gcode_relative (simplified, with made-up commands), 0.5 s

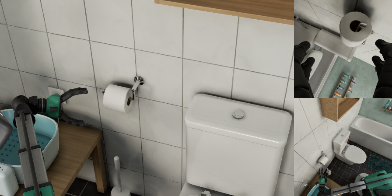R 363 756 720, 94 -22 -26, 32 33 89, 124, tips 18 -70 146, 18 70 147, -18 70 147, -18 -70 146. Camera 44 -753 2053, 28 70 -65, 91 -41 -4

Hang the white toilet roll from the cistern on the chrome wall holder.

M2
